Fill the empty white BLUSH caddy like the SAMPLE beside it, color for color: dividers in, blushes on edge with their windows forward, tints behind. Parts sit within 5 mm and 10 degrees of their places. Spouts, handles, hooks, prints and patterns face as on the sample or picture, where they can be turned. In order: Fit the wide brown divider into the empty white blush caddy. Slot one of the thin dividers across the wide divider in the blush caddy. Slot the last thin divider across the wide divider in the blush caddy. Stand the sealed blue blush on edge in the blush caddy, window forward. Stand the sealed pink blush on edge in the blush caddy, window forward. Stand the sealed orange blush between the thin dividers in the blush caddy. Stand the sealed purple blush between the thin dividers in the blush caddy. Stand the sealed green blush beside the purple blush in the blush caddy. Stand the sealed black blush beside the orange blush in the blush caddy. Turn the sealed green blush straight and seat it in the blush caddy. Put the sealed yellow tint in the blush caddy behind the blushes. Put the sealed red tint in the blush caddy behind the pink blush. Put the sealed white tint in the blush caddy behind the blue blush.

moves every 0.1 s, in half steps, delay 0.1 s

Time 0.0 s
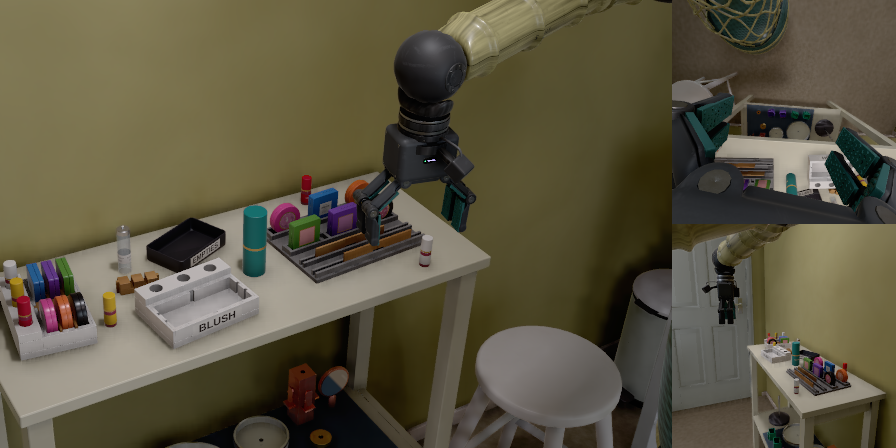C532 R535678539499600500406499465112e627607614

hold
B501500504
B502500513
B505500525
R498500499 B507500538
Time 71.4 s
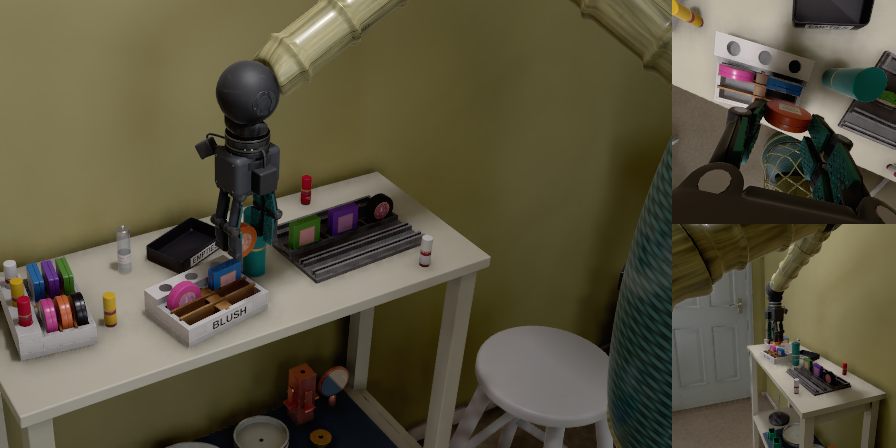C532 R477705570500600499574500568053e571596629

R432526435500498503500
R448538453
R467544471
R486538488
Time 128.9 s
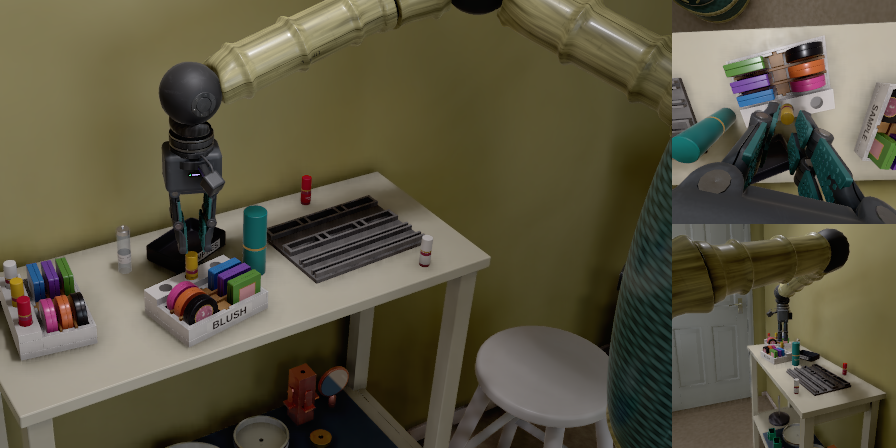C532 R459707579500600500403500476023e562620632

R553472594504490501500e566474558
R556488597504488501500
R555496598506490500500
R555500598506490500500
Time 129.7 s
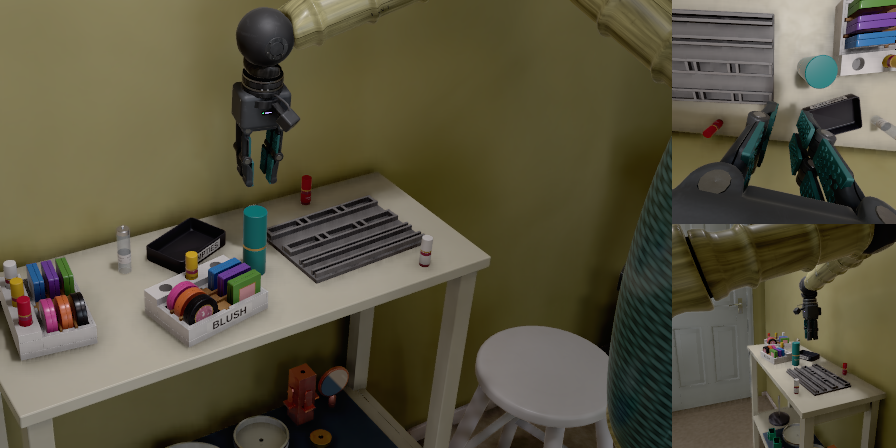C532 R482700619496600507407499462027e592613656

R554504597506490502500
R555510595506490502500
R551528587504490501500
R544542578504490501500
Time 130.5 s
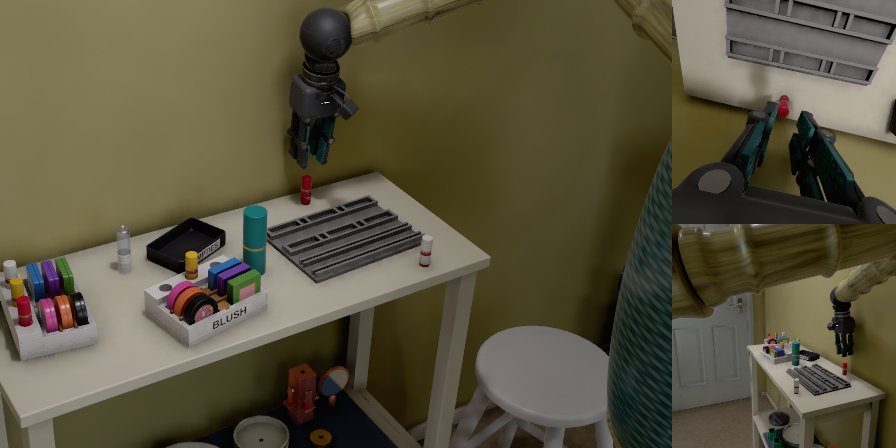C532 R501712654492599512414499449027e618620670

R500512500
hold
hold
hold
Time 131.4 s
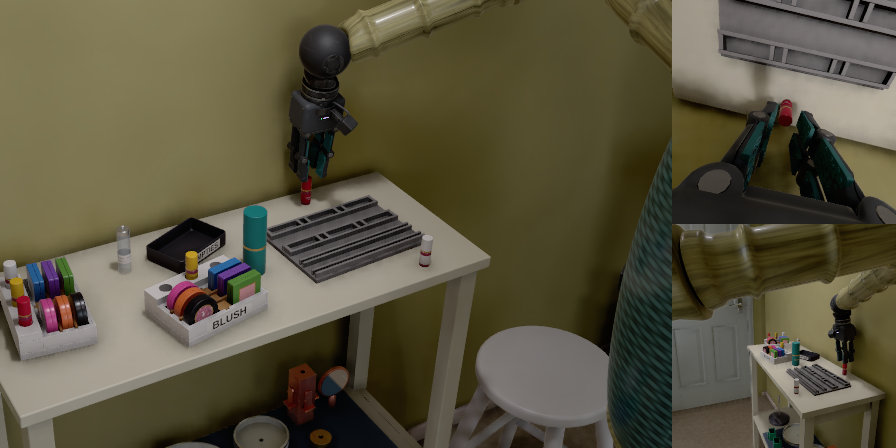C532 R501718655492599513414500449027e616623671

R501530498
R498518499
R498508499
hold
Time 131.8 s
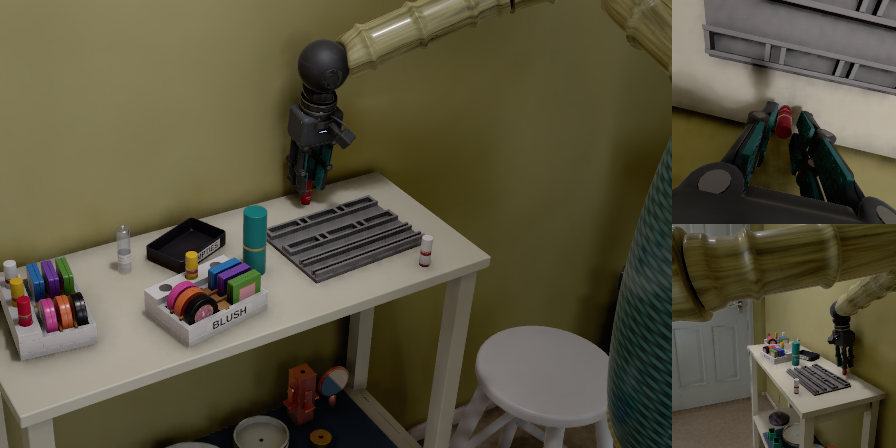C532 R501725655492599513414500449027e615626671

R501500498500500500485
hold
hold
R500498500
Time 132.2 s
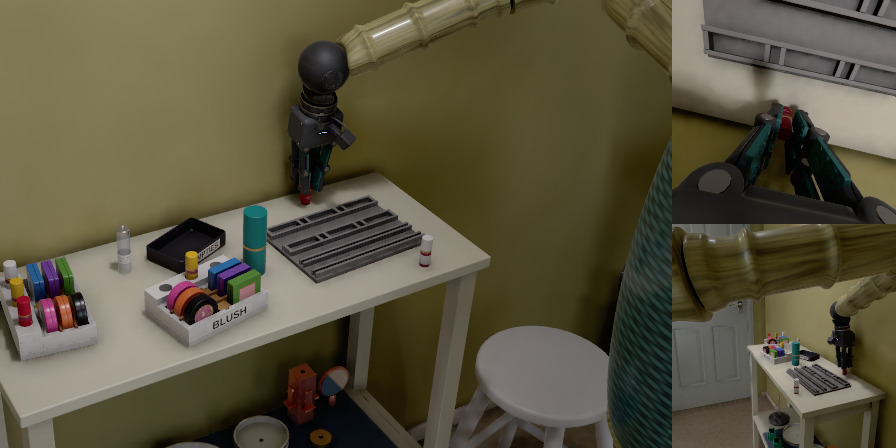C532 R501725655492599513414500449015e615626671

hold
R500498500500500500495
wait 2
R498484499
R500466497
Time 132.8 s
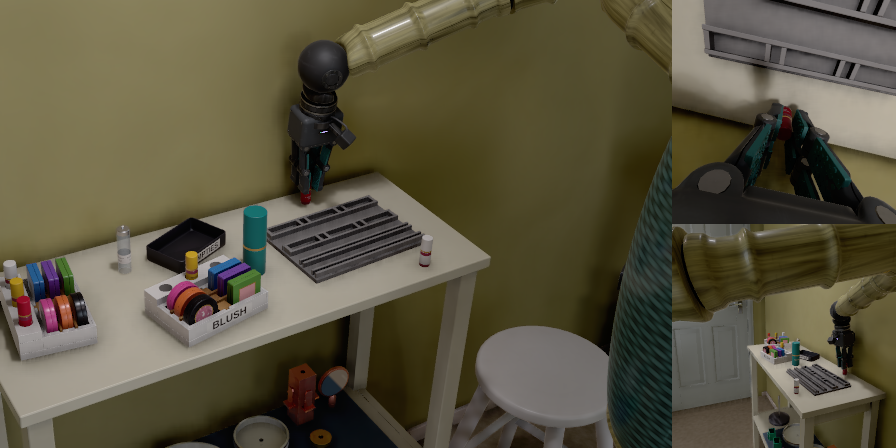C532 R501725655492599513414500449015e615626671

R498440493
R493420483
R487410463
R480412443
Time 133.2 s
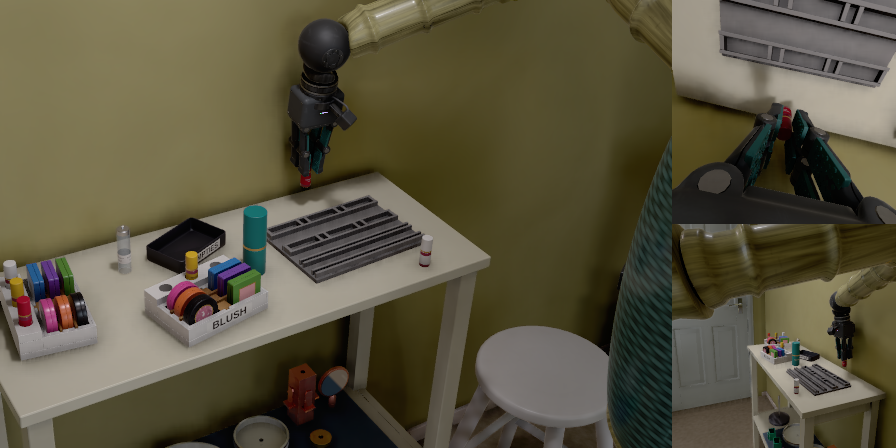C532 R500713653492599513414499449015e616620670

R472422428
R467436419500498500500
R462454409
R461468402e444480467
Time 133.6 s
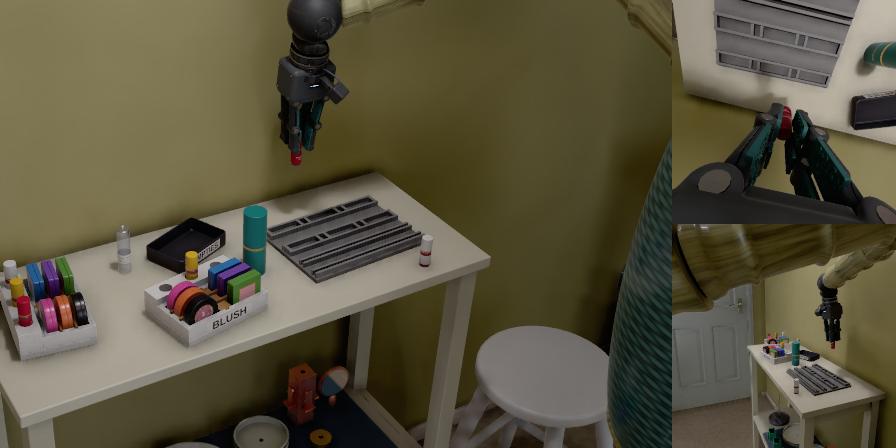C532 R495696639492599513414500449015e611611665

R456482398e432490462
R453494398500498500500
R449500400
R446500403
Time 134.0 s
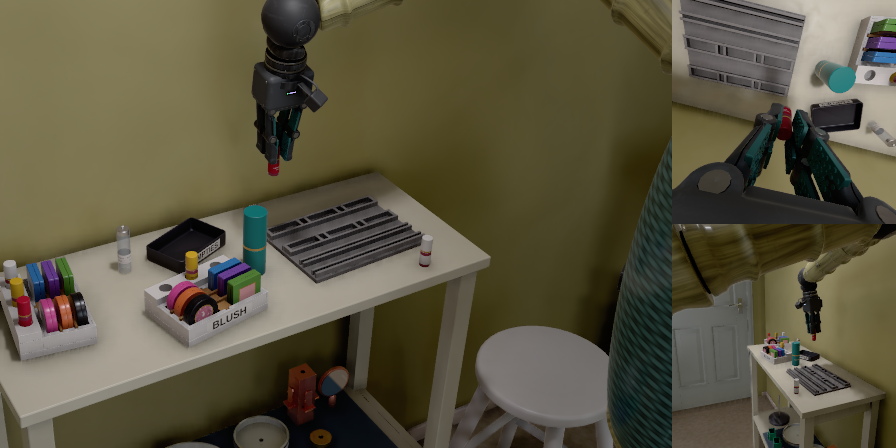C532 R485692617492599514415500448015e597607656

R442500405
R439500405499498502500
R437500408
R433502413
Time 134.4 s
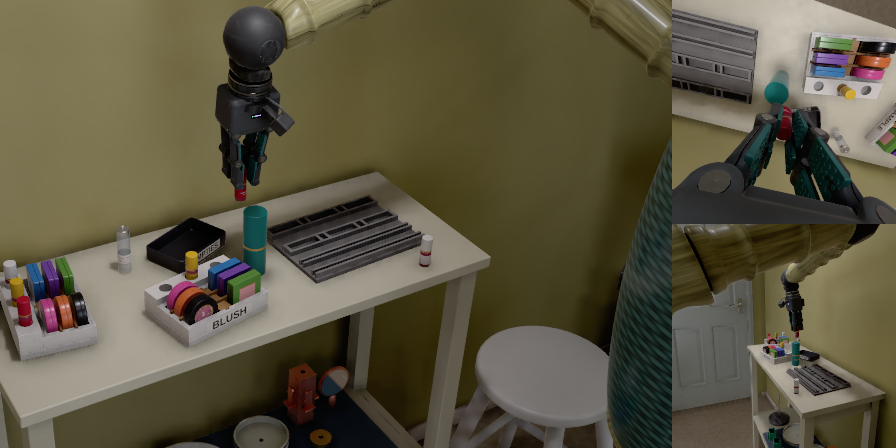C532 R473692596492599513415500447015e580606644

R430512416500498500500
R432524420
R437544429
R445560441
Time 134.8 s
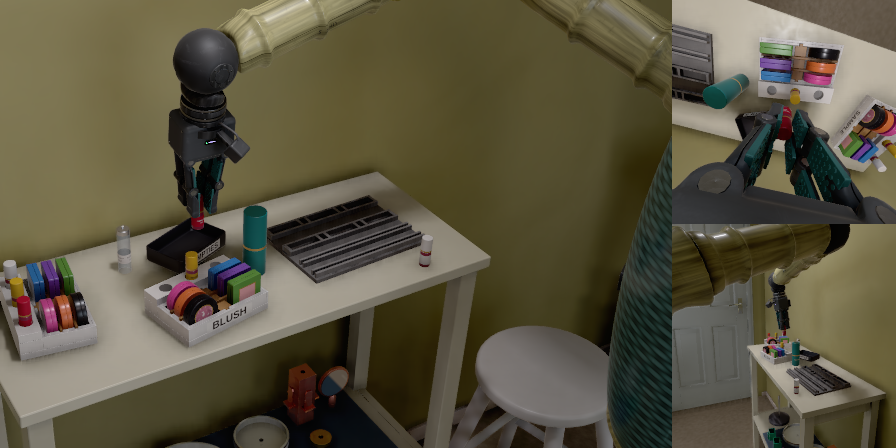C532 R458694577493599513415501447015e563610628

R462566462
R479562479
R491544492
R498528499
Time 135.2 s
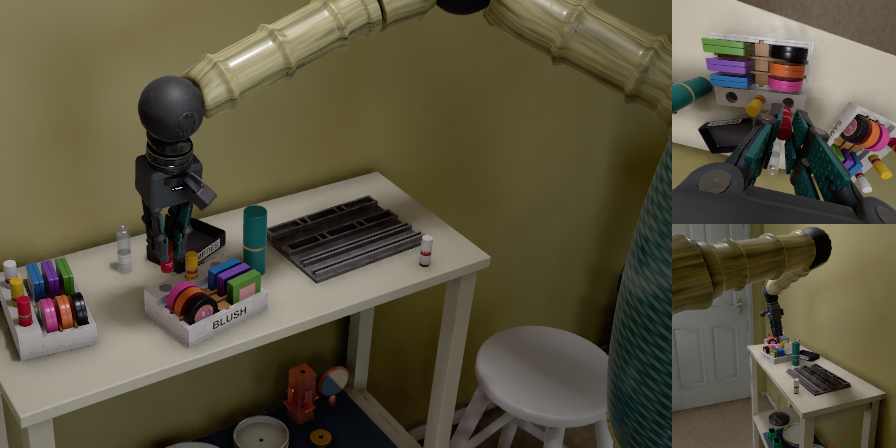C532 R449708568492599513415501447015e553618619

R502514501
hold
hold
hold
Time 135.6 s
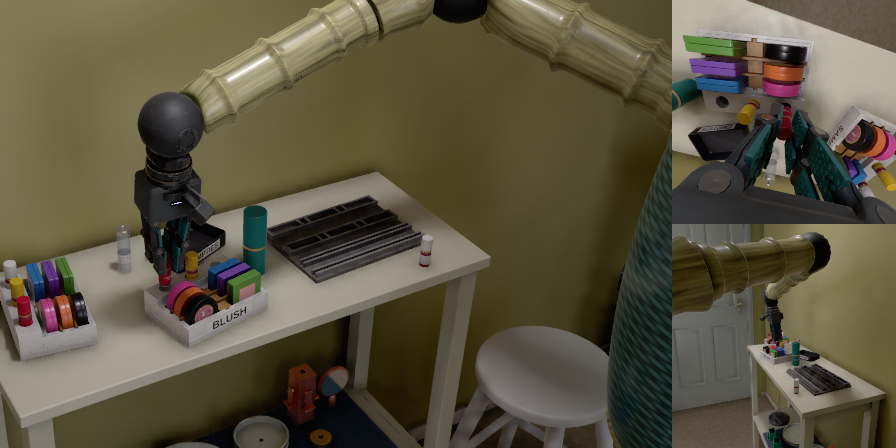C532 R449712568492599513416500446015e552621619

hold
hold
hold
R502498501
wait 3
R500508497500498500500
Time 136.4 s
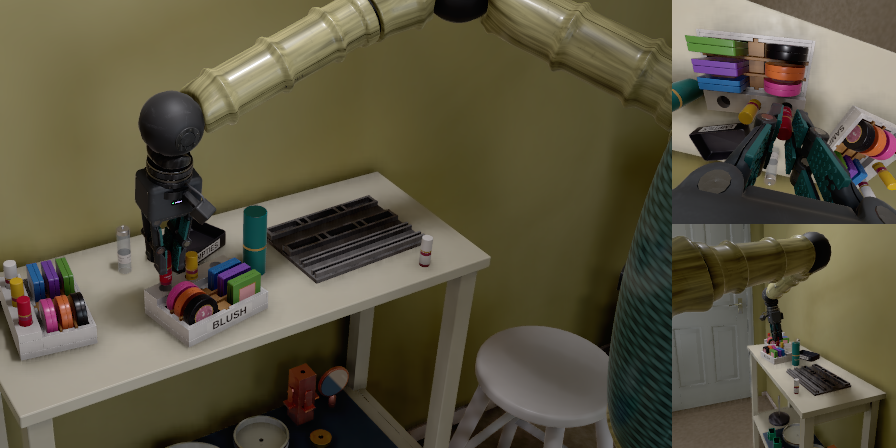C532 R449712568492599513416500446015e553620619

R500514497
R500514497
R500510500
R500512500
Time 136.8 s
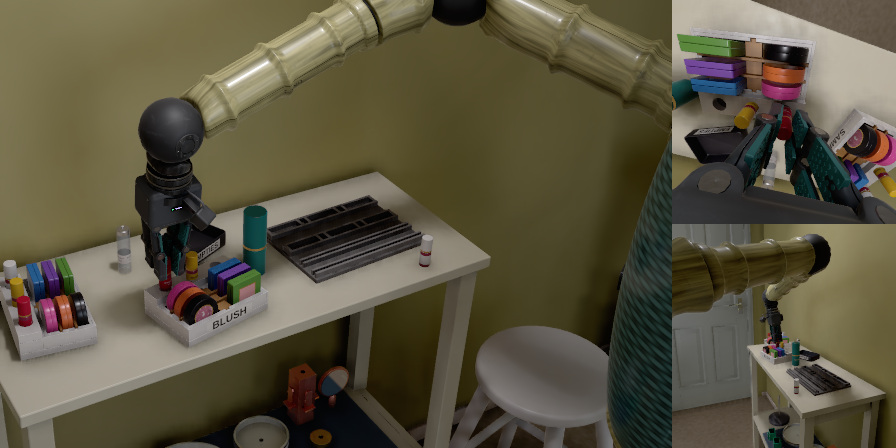C532 R449714568492599513416500446015e552622619

R500514500
R500514500
R500508500
hold
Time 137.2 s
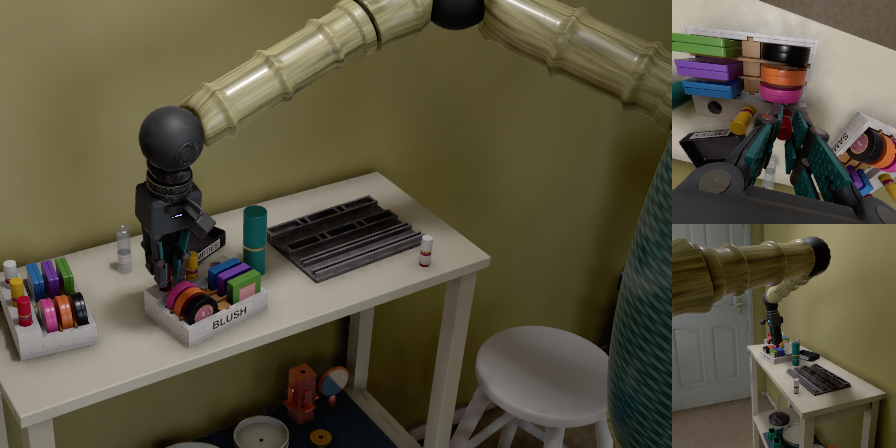C532 R449717568492599513416500446015e552623619

hold
R500502500500500500510
R500502500500500500508
hold
hold
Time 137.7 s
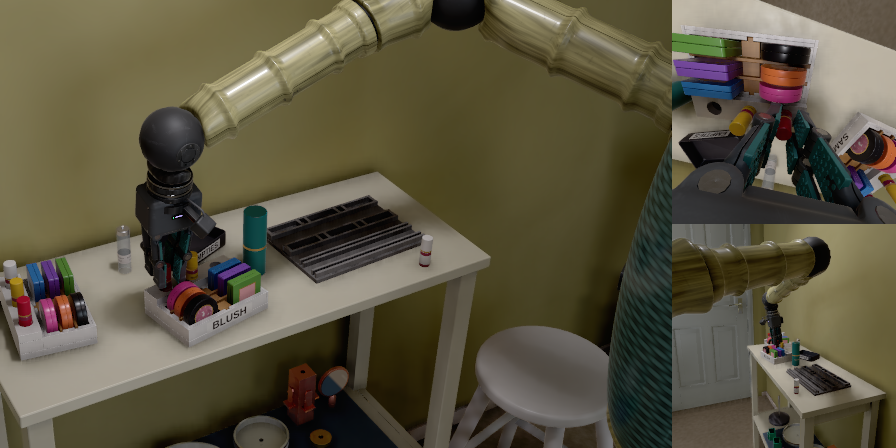C532 R449717568492599513416500446024e552624619

R501498498
hold
hold
hold
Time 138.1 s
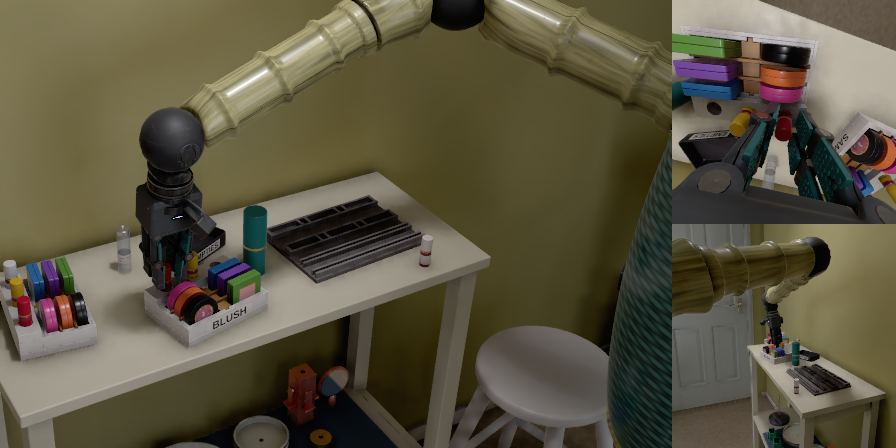C532 R449717568492599513416500446023e552624619

R500486500
R502468501
R507452504
R520448507
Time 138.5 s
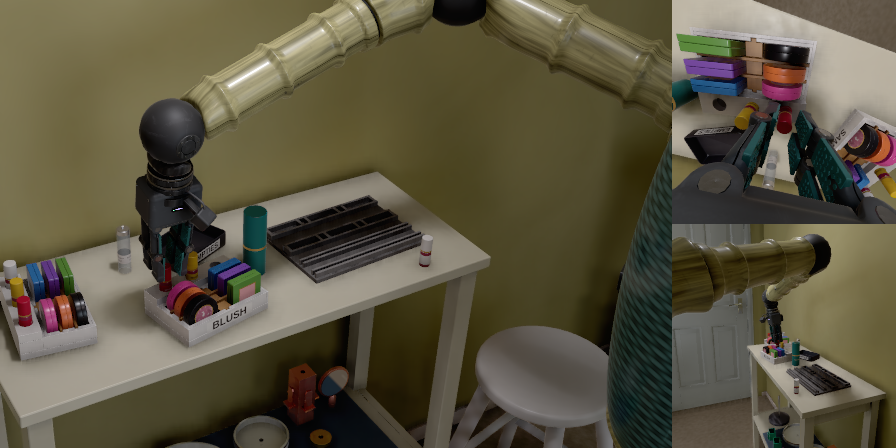C532 R449713568491599513416500446023e552622619

R550458519
R580474533498500499500
R596486541497502497500
R601494543495502496504
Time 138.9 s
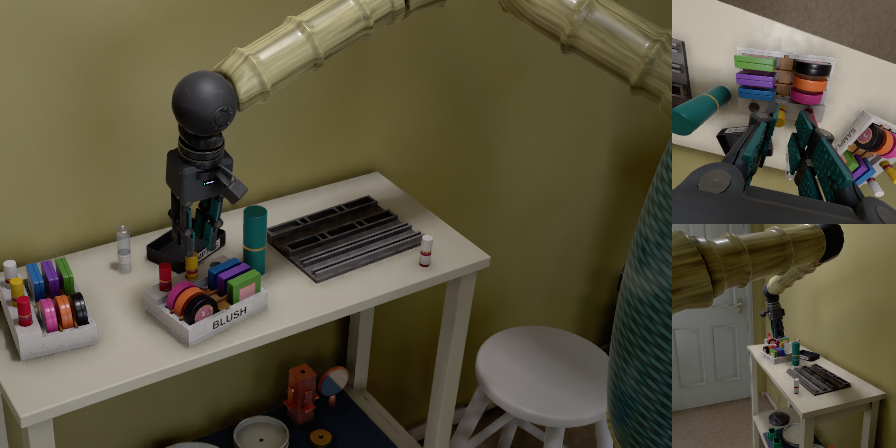C532 R462705573491599512416499446023e561614627

R601500540495502496500
R601502540495502496500
R602500541494502495500
R604500542
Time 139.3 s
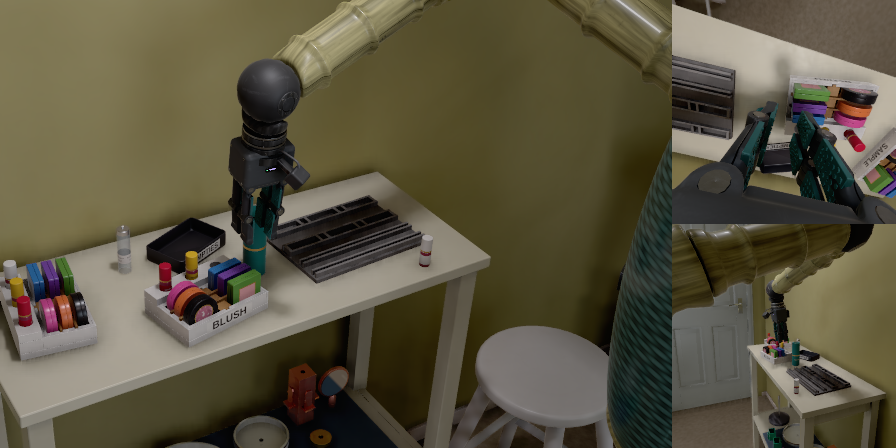C532 R484705582493599509415499447027e577610643

R604500542495502496500
R602502541494502495500
R601502543
R602500541497502495500e593508552
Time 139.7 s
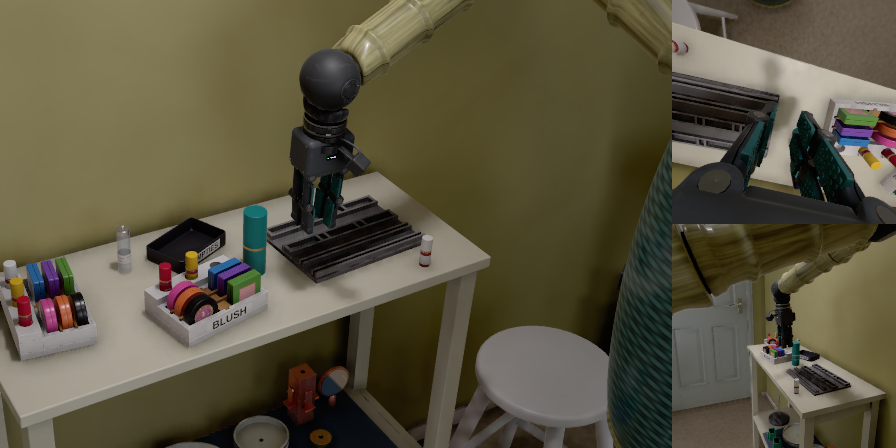C532 R506705591495600506415499448027e595608656

R602500541497502495500e596512549
R602502541495500496500
R602504541494500495500
R601508540494502495500
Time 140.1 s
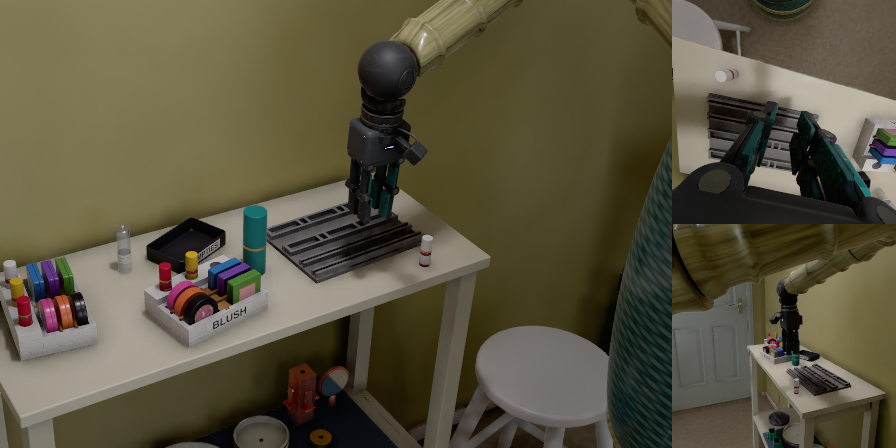C532 R528705600497600503414499448027e617610667

R595520537
R586534535498502496500
R567542526
R545544518
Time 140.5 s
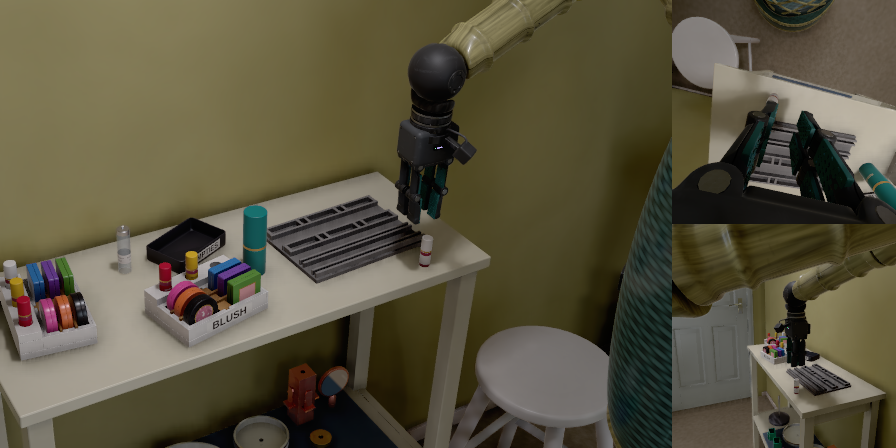C532 R548710608499600500414499450027e639614674

R523536510500500497500
R510526504
hold
R501504498
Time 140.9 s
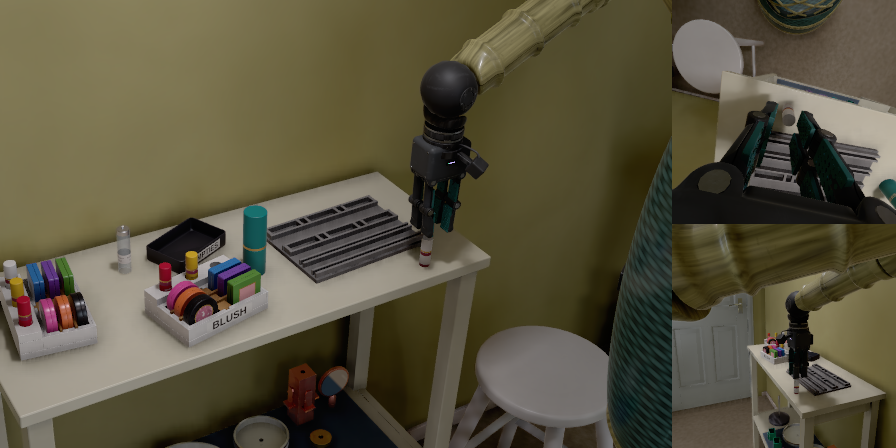C532 R553717610500600500414500449027e644618676

hold
hold
R495508496
R491518492e485514502
R492528493e486516504
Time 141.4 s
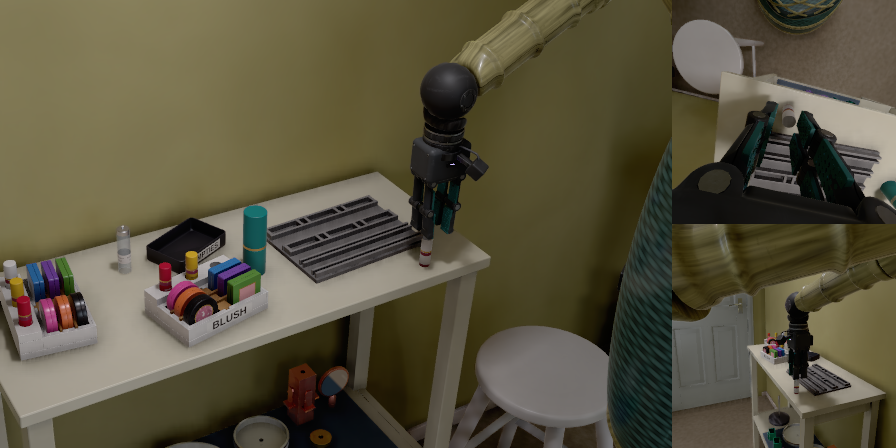C532 R552718610500600500414500449027e643619676

R495532496
R498526499
R500518500
R500508500
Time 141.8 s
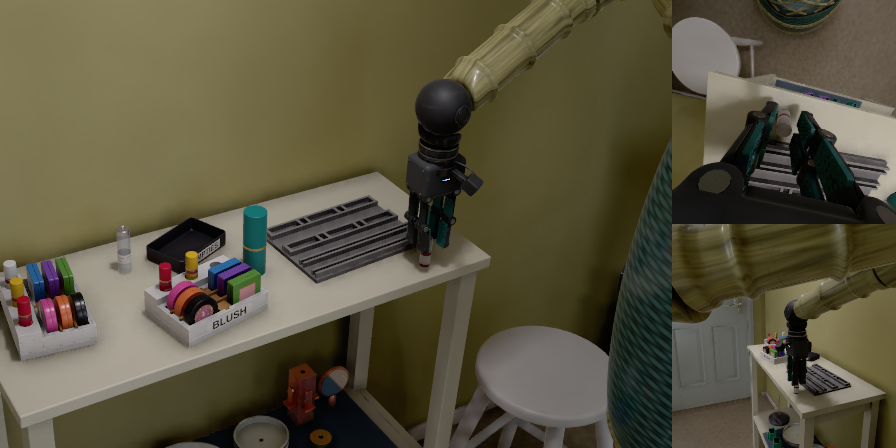C532 R551724609500600500414500449027e639622676

hold
hold
R498500499500500500485
hold
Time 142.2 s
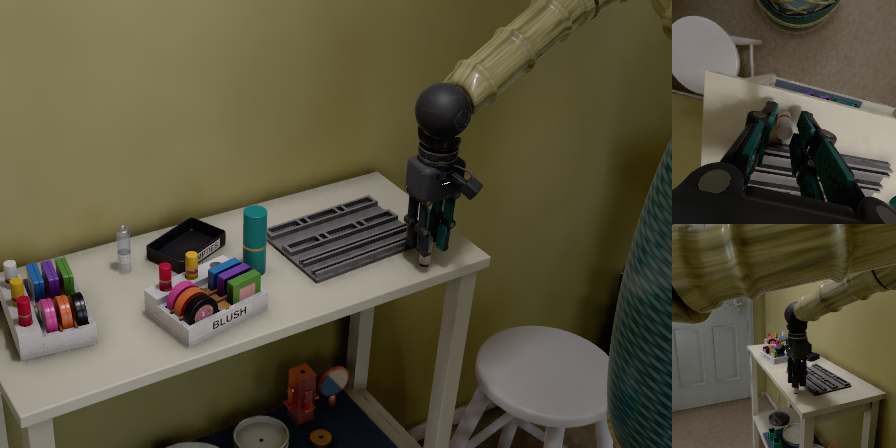C532 R551725609500600500414500449027e639622676

hold
R501498498
hold
R500500500500500500496
R500500500
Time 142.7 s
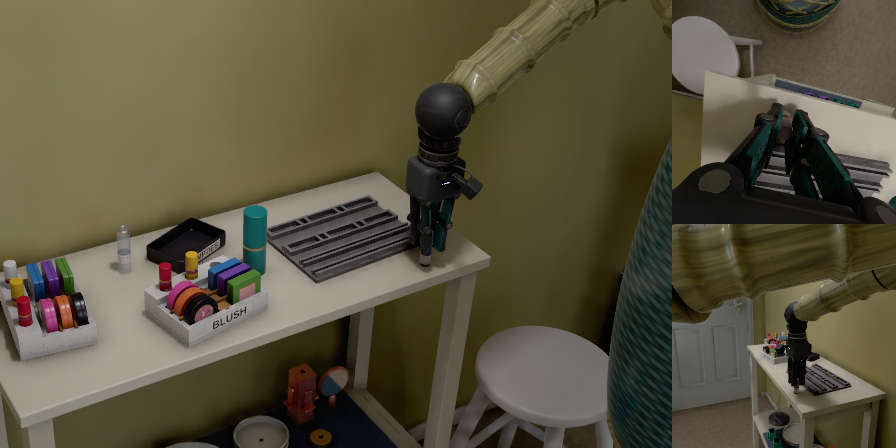C532 R551725609500600500414500449015e639622676

hold
hold
R498484499
R498468499500502500500
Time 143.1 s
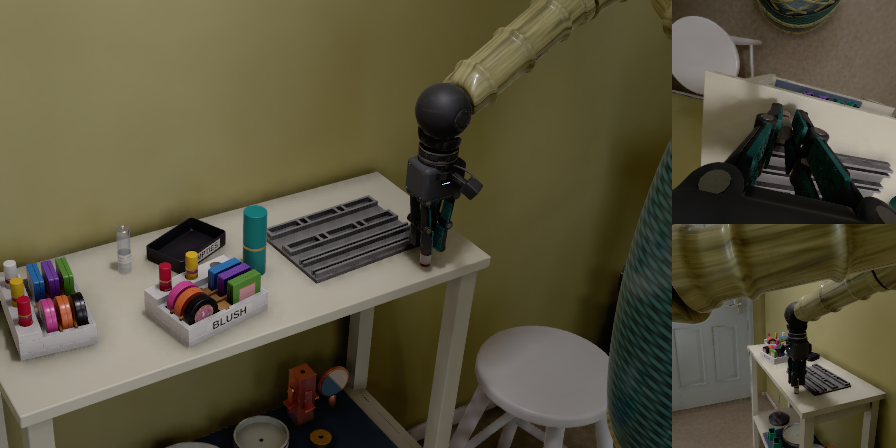C532 R551725609500600500414500449015e639622676

R494448495500508500500
R484434488500520500500
R469432481500540500500
R454440473500560500500e461466484
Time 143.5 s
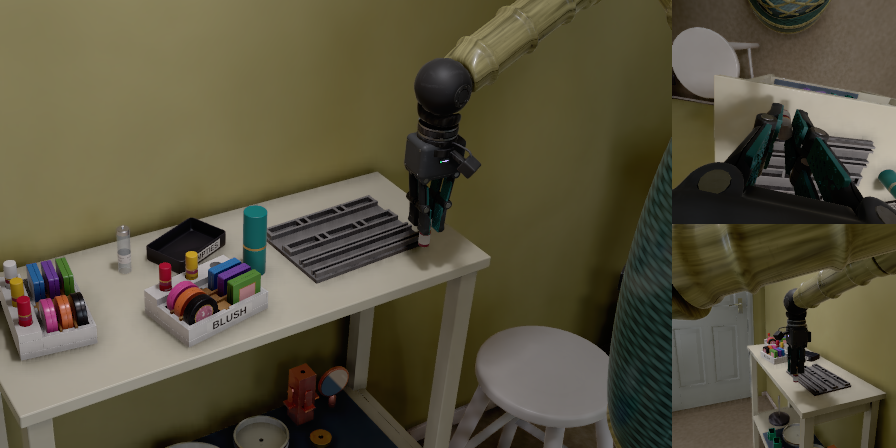C532 R549713607500600500408500460015e640617675

R447454470500572500500e446466480
R444468467500576500500e440466477
R441478467500578500500e434472475
R438484467500578500500
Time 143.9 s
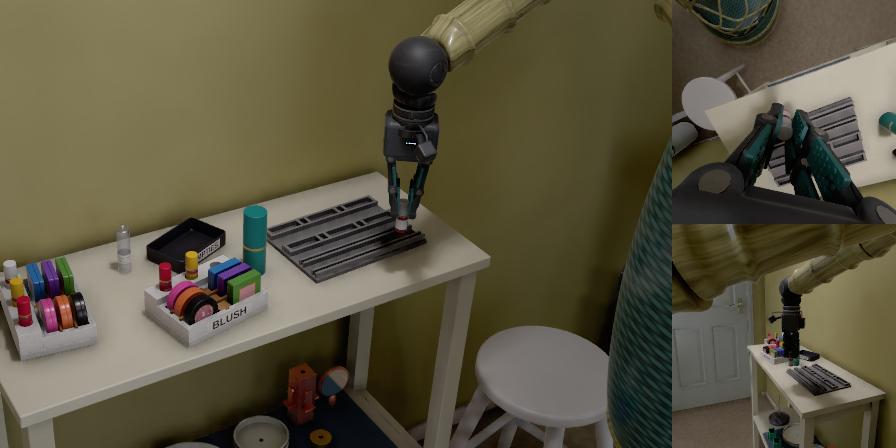C532 R539704602500600500400500506015e629609671

R437492469500578500500
R436498470500578503500
R434498472500578503500
R434498475502576501500
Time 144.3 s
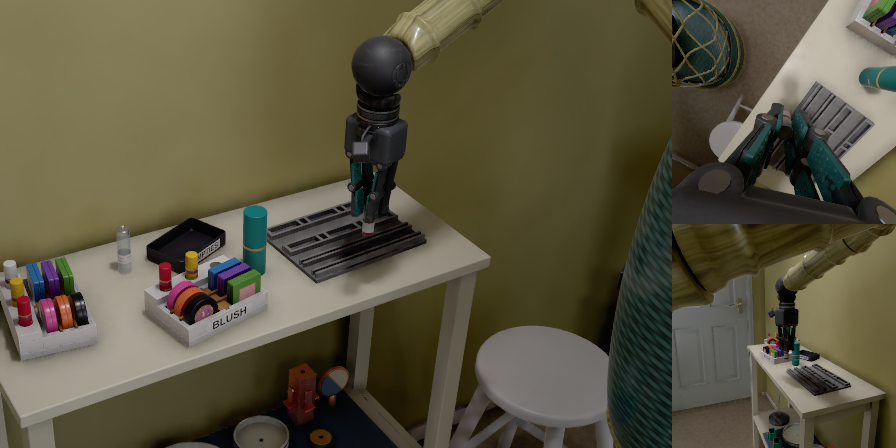C532 R523702594500600500425500566015e614604664

R432500478502576501500
R432500481502578501500e442490466
R432500483499578502500e445494466
R431500485499578502500e446488461
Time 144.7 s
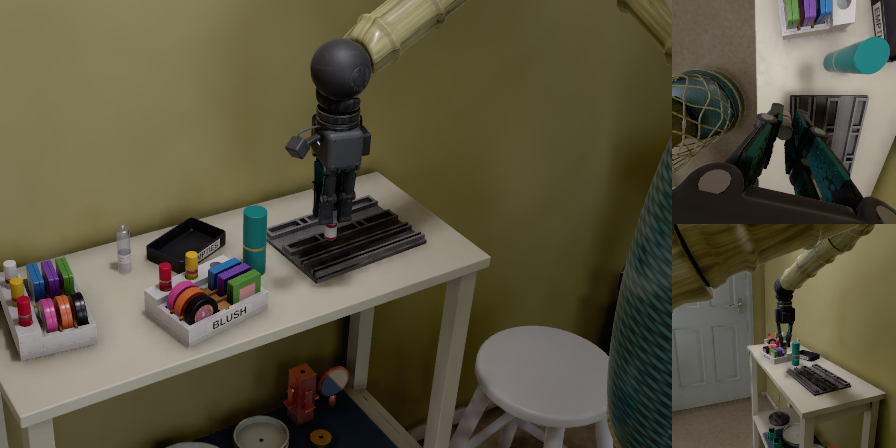C532 R510702590500600500467500594015e600600655

R431500485502578501500e446486458
R430498487502578501500e447486457
R430500489502576501500
R430500492502576501500
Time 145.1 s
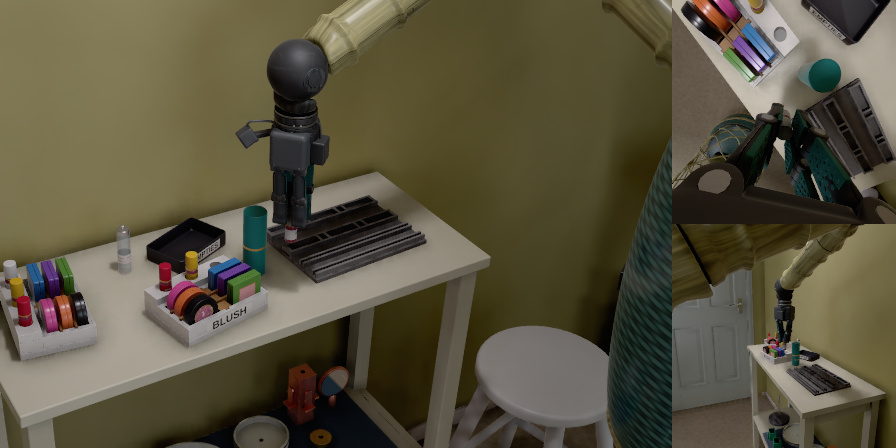C532 R493702587500600499533500595015e588598646

R431504493500578503500
R430508495500576503500
R435514496502568501500
R437518496500556500500
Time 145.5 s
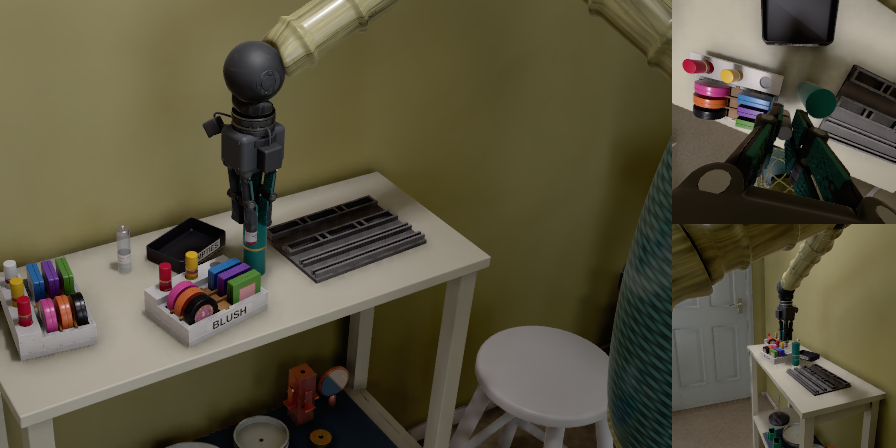C532 R478704586500600500579500562015e577596636

R444526497502540501500
R456530499502524501500
R476528497500512503500
R491522498
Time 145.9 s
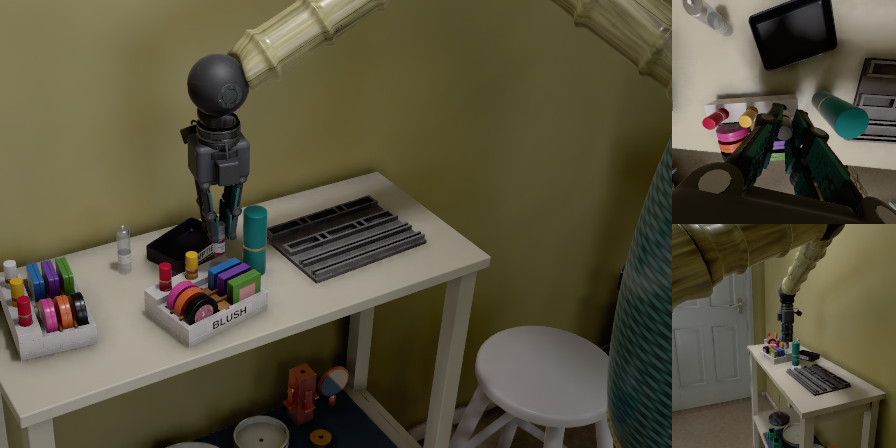C532 R467709585500600500592500538015e567600628

R500512500
hold
R500500500
hold
hold
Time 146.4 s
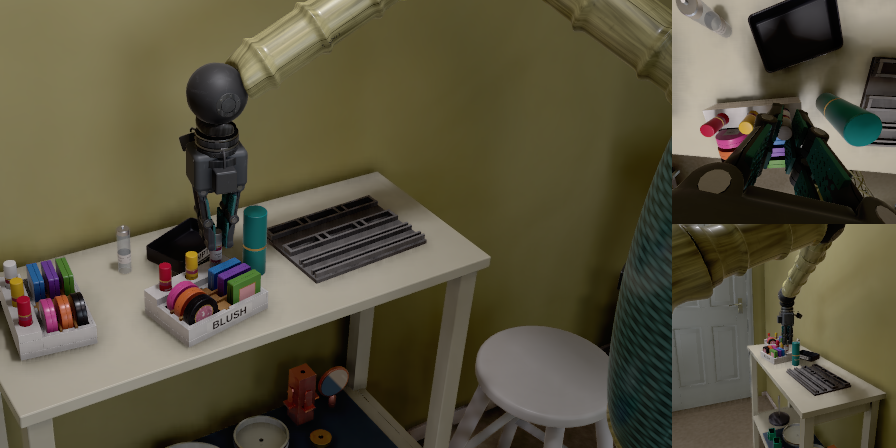C532 R466712585499600500593501538015e566602628

R500506497
R500512497500498500500
R500512497
R500510500
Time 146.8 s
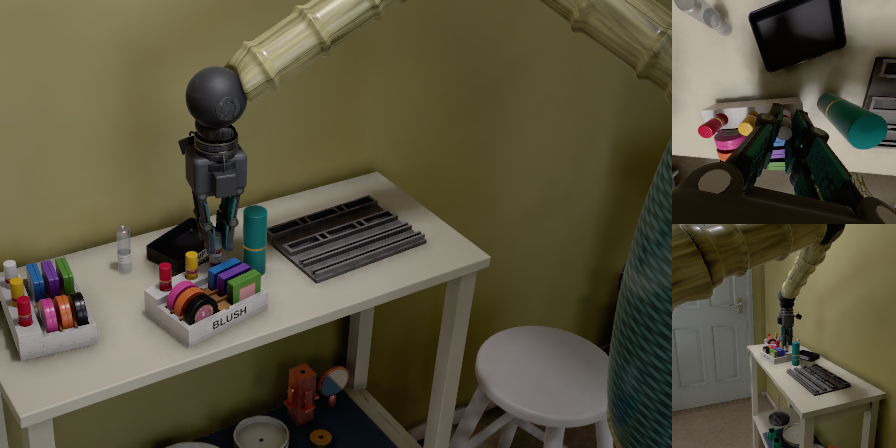C532 R466713585499600500592501539015e565603627

R501512498
R501514498
R500516500
R500510500
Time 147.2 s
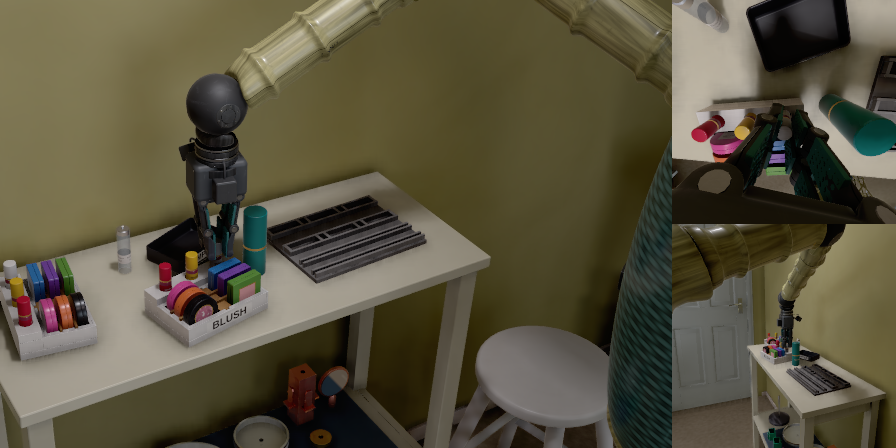C532 R466716584499600500592501539015e565604627

hold
hold
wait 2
R500500500500500500510
R500500500500500500508
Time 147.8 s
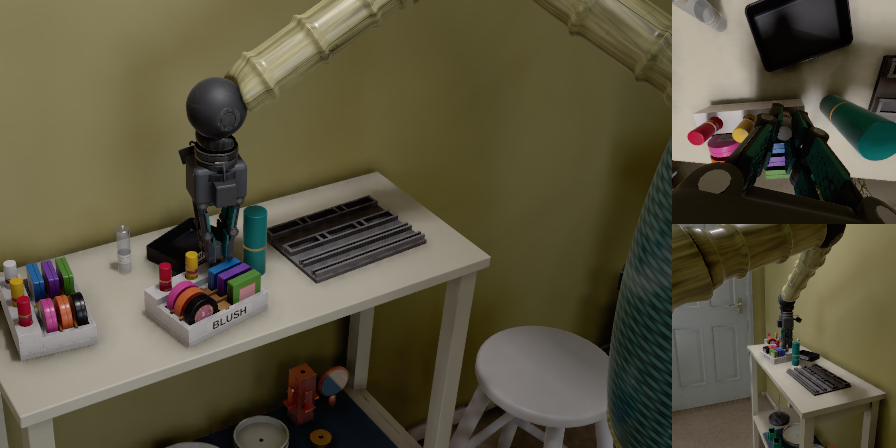C532 R466717584499600500592501539015e564605627

hold
hold
hold
hold
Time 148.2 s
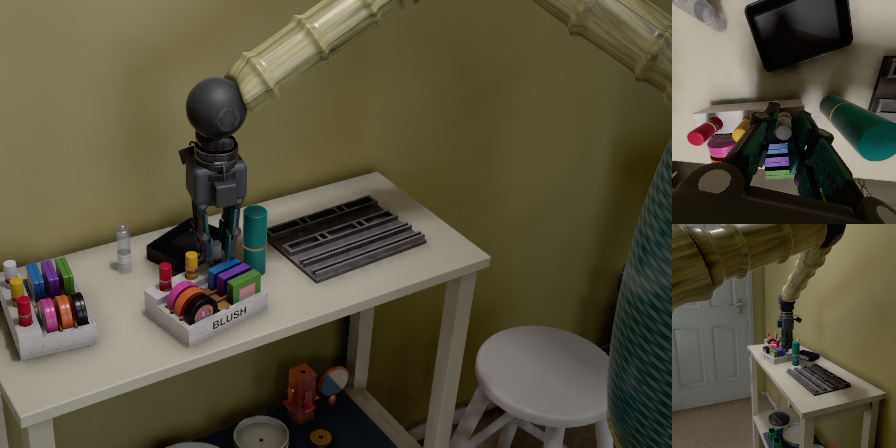C532 R466717585499600500592501539023e564605627

hold
hold
hold
hold
